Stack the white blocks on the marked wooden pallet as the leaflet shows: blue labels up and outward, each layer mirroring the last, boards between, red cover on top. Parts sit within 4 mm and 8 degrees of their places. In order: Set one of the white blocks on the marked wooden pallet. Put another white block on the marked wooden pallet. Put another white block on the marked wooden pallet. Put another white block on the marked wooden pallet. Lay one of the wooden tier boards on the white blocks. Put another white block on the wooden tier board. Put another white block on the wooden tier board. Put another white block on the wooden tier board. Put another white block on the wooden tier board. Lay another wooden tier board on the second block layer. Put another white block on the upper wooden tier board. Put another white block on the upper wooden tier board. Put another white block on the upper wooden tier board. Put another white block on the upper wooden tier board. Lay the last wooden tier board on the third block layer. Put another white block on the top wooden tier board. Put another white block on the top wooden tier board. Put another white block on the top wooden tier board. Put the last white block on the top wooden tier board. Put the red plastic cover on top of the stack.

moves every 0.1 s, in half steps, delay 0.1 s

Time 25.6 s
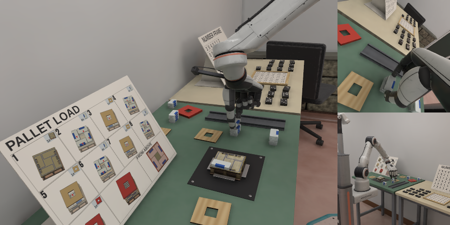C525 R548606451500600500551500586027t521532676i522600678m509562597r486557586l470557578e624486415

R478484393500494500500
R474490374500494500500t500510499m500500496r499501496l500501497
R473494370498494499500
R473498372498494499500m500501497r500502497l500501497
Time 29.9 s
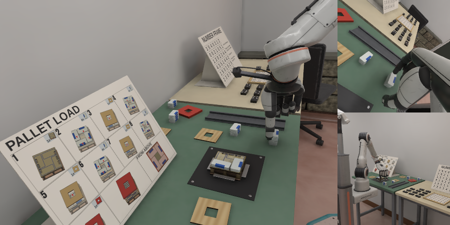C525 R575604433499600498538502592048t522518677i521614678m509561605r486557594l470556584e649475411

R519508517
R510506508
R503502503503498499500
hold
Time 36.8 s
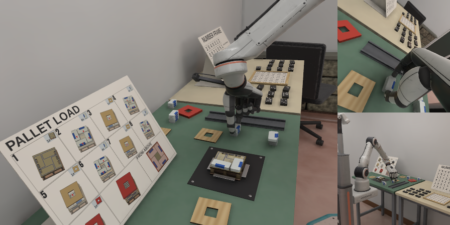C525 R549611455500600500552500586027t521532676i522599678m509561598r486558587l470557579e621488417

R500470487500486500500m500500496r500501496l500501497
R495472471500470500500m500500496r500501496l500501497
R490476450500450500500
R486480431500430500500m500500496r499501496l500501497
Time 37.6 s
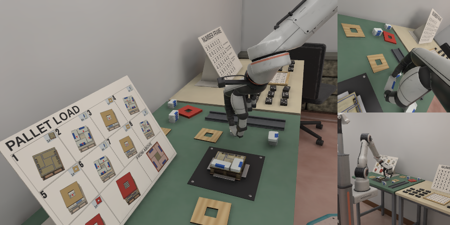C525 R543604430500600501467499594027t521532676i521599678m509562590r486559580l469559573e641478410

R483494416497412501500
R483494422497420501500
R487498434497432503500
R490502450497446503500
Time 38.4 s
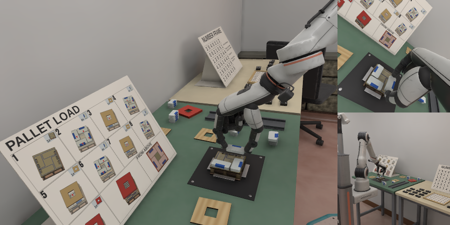C525 R538605407500600502410499543028t521532676i521599678m509563590r486561580l469559573e650475410

R501498503497500501500
hold
R501500503
R501506503498500499500
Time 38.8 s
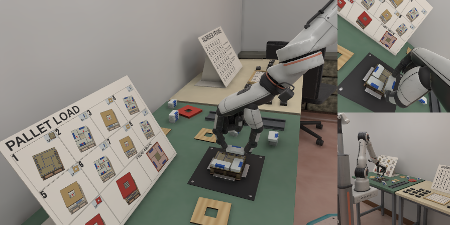C525 R538605407499600501410499543028t521532676i521599678m509563590r486561580l469559573e650475410

R499512502
R500514500498500499500
R500514500
R502512501
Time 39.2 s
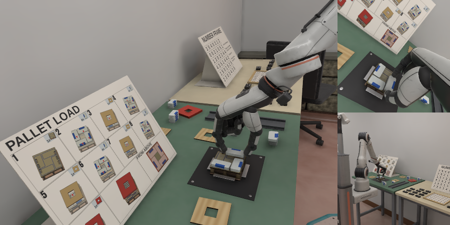C525 R538609407500600499409501542028t521532676i521599678m509563590r486561580l469559573e647476410

R502508501
hold
R502500501
hold
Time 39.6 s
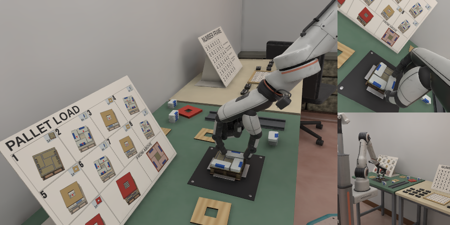C525 R538610407500600499410500543028t521532676i521599678m509563590r486561580l469559573e646476410

hold
Rt501508499i501492499m500501499
R501500503t500503500i500497500m500500499
R501498503t500499500i500501500m500499500
R504496501t500499500i500502500m500499501
R502488501t500499500i500502500
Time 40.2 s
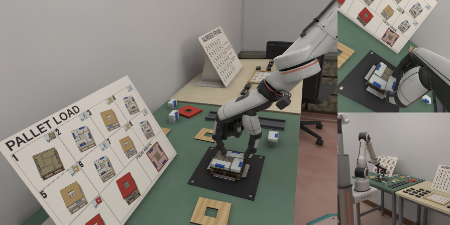C525 R538610407500600499410500543030t521530677i521601678m509563589r486561580l469559573e646476410

R502476501t500498500i500502500
R501468504t500494500i500507500m500499505r500498503l501498503
R496466511t500493500i500508500m500499508r500499505l500499505
R478468533m500498510r500499505l500498504
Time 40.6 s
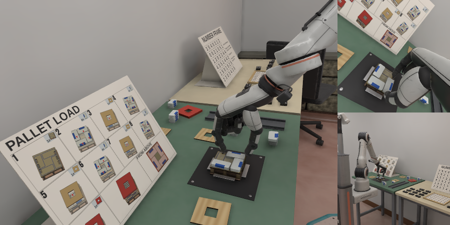C525 R538605408500600499410500543036t521527677i521605678m509562592r486559582l469558574e650475410

R461474556t501497500i500503500m500500509r500498509l501498508
R446484581m500500507r500498507l501498506
R437492597r500499507l501499506
R436498605501498503500m500501502
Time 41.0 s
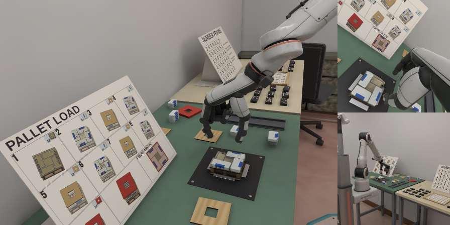C525 R528600421501600499409501542041t522523677i521610678m509561604r486557591l470556583e643477414

R440498604
R445500604m500500501
R447502602501500503500m500500501
R451504604
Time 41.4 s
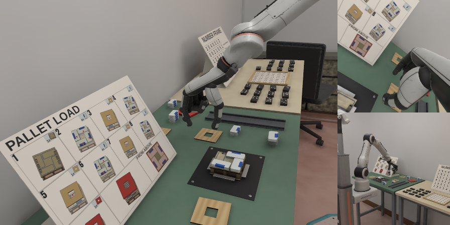C525 R514601443501600498409502541042t522523677i521610678m509562605r486557593l470556584e631483421

R453504604503500503500
R455504605503498503500
R459506606
R462508610
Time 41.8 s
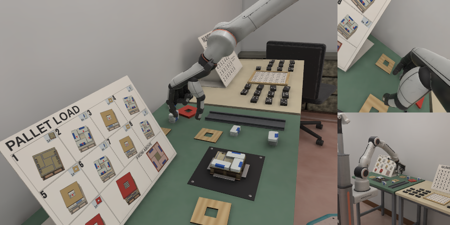C525 R503603465501600499408502539042t522523677i521610678m509562606r486557593l470556584e621491431

R465508606501500503500
R475508591
R483510574
R489510549503500503500
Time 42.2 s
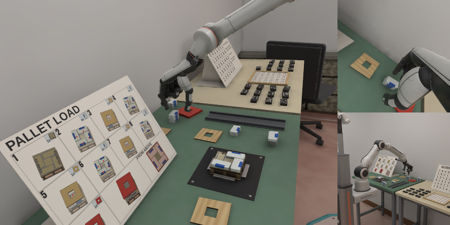C525 R495605488501600498408502539042t522523677i521610678m509562606r486557593l470556584e613500441

R492508529
R499504510
hold
R503498499
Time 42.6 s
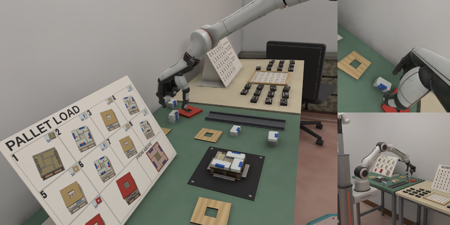C525 R494607492501600499408501539042t522523677i521610678m509562606r486557593l470556584e612502443

hold
hold
hold
R503504499500498500500t500506500i500494500
R503512497500496500500
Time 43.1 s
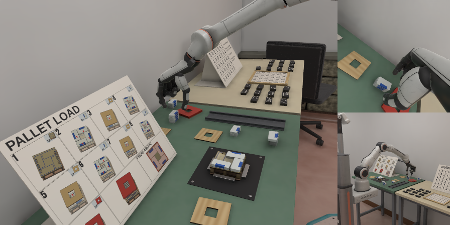C525 R494607492500600499408500539042t522523677i521610678m509562606r486557593l470556584e612502443

R504514495i500494500
R503512497502498501500t500505500i500494500
R501508498i500494500
R501508498t500504500i500494500
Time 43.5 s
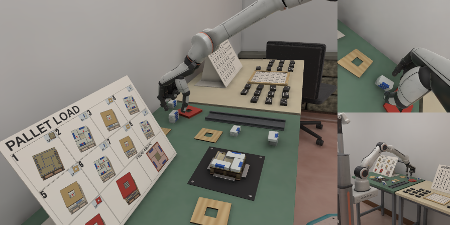C525 R494610492500600500407500537031t522530677i521602678m509562605r486557593l470556584e612503443

R503506499t500504500i500494500
R503504499t500504500i500494500
R502502501t500504500i500494500
Rt500504500i500493500
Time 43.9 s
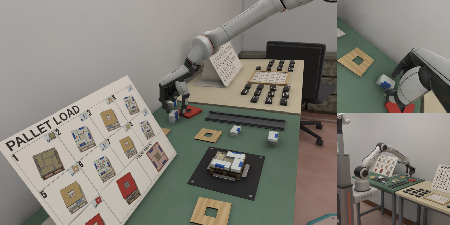C525 R494612491500600500407500537023t522534677i522595679m509562605r486557593l470556584e611503443

Rt500504500i500493500
Rt499504500i500493500
Rt499505500i500493500
Rt500505500i501493500
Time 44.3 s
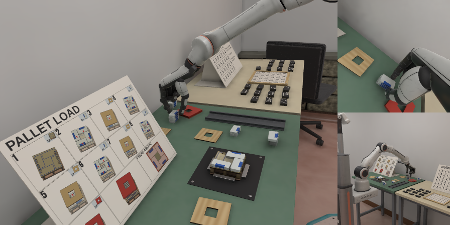C525 R494612491500600500407500537014t521539677i522587679m509562606r486557593l470556584e611503443

Rt500505500i501493500
R503496499t501503499i501495498m500500499
R503488499t501507498i501492497m500500497r500500497l500500498
R503478499t501511497i501489496m500499495r500500496l501500496
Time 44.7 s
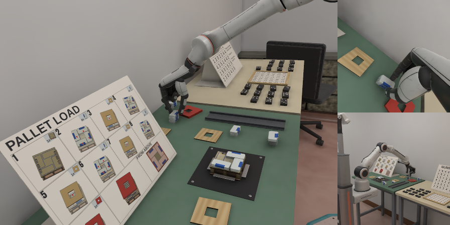C525 R494611491500600500407500537011t521540677i523583678m509562605r486557593l470556584e612503443

R503472497500502500500i501490497m500500495r500500496
R507476492498508499500t501512497i502489497m500500495r500500496l501501496
R509480486498512499500m500500496r500500496l501501496
R512482483500516500500m500500496r500501496
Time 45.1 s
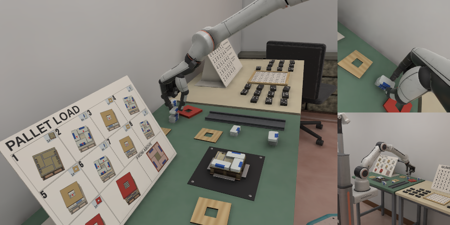C525 R495606490500600499409500541010t521541677i522583679m509562599r486557588l470556580e614500441

R514486479500520500500m500500496r500501496l500501497
R515490476500522500500m500500496r499501496l500501497
R516492474501524498500m500500496r499501496l500501497
R517492474501526498500m500500496r499501497l500501497
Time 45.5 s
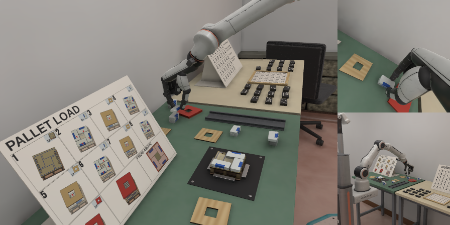C525 R497604485499600499416500554010t521541676i523583679m509562594r486558583l470558575e616496436

R518494472501526498500
R519494469501530498500m500501497r500502498l500501498
R521494463501536498500
R523494457501542498500
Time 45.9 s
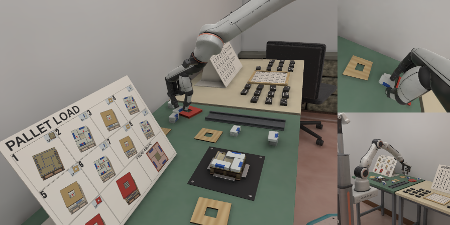C525 R501603479499600499430500572010t521541676i523583679m509563590r486560580l469559573e618493430

R526494450501550498500
R531496443499558496500
R532494437499562496500
R531496437501564496500
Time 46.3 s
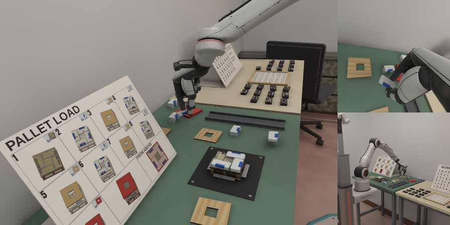C525 R508601466498600499470500595011t521541676i523583679m509564590r486560580l469559572e616492422

R530498438499564496500
R528498438499564496500
R528498438499564496500
R529500436498566495500
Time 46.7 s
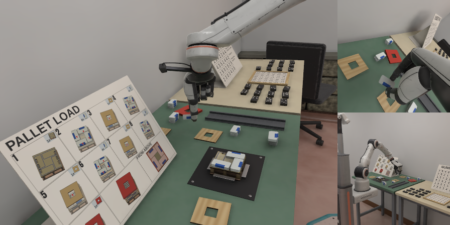C525 R513600455498600501512500599011t521541676i523583679m509564590r486560580l469559572e610497416

R526500437497566497500
R524500438497566497500
R525498435497570497500
R524498432495572496500
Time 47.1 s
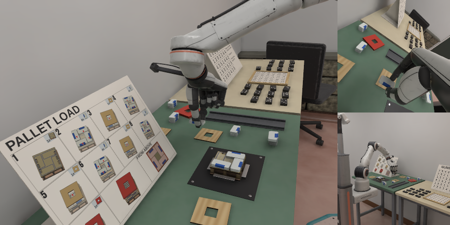C525 R519600439498600501565500576011t521541676i523583679m509564590r486560580l469559572e602506412

R522500429495576496500t502511498r499501499
R523500428495580496500
R521500429496576499500
R517500434496572499500
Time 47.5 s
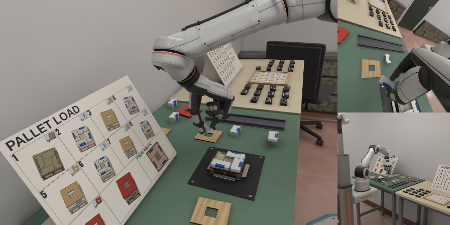C525 R524600424499600502596501527011t521541677i523583679m509563590r485561579l469559572e596515412

R514500441494566498500
R511502449494560498500
R512500453496554501500
R510500459496546501500
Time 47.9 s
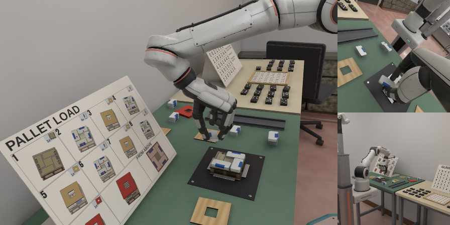C525 R526600412500600502598500481011t522541677i523583679m509563590r485561579l469559572e594517413

R507500467496538501500
R504502476495528502500
R505504485495518502500
R505502491496510501500
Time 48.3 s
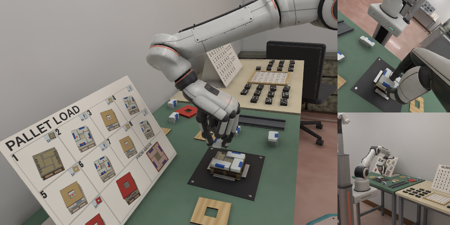C525 R527601407500600501592500461011t522541677i523583679m509563590r485561579l469559572e596515414

hold
R501498498497502501500
hold
hold
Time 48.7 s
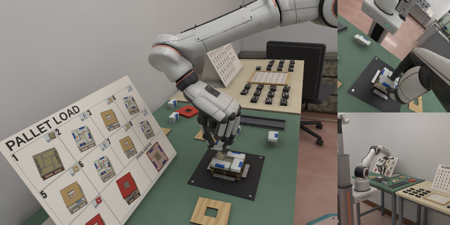C525 R527601406500600500591500458011t522541677i523583679m509563590r485561579l469559572e596515415

R504506499499498502500
R506514500
R506520500
R504522499
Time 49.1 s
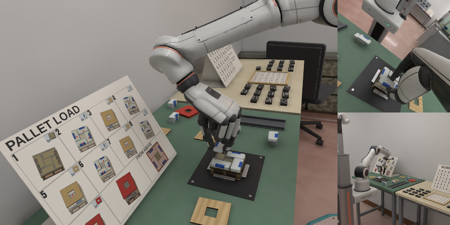C525 R528604405500600500591500458011t522541677i523583679m509563590r485561579l469559572e596515414

R504522499
R504518499
R502512501
R502508501
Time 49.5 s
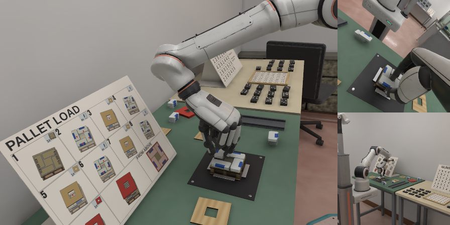C525 R528609405500600500591500459011t522541677i523583679m509563590r485561579l469559572e595516414

hold
hold
hold
hold
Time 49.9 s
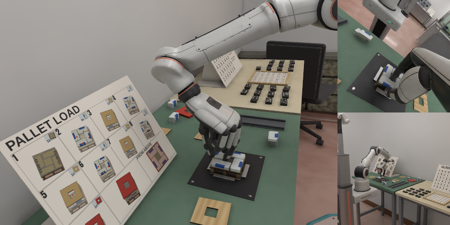C525 R528609405500600500591500459011t522541677i523583679m509563590r485561579l469559572e595516414

R504498501500498500500t502508498i501492497
R504500501t500503499i500497499
R502498501t500499500i500501500
R502496501t500499500i500501500
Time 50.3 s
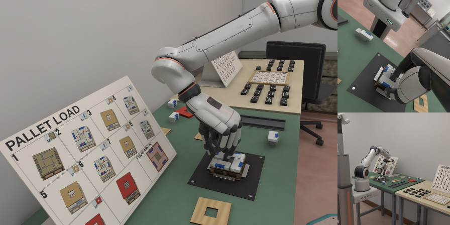C525 R528610405500600500591500459012t522540677i523584679m509563590r485561579l469559572e595516414

R502486501t500498500i500502500
R504476501t500498500i500502500
R504462501t500495500i499507500m500499502r500499502l500499502
R502456501t500493500i499513500m500499507
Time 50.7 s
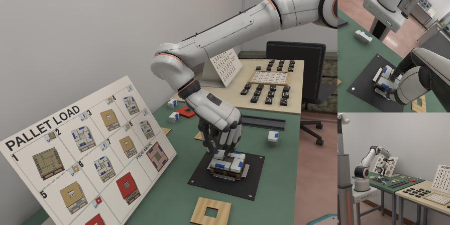C525 R528605405500600500591500459017t521537677i523587679m509563590r485560580l469559572e596515414

R502460501t500496500i499511500m500499506r500497509l501497507
R502472501t500500499m500499510r500498506l501498505
R502486501t500503500i499501500l501498508
R504494501i500499499m499500507r500500503
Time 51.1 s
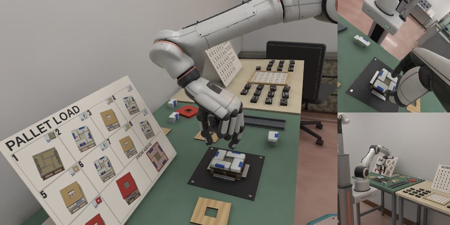C525 R528599405499600500591500459024t522534676i522598679m509561601r486558587l469556579e597513414

Rl501500505
Rm500500503r500500503
Rm500500502r500500503l501500502
Rt500495501i499507502r500499502
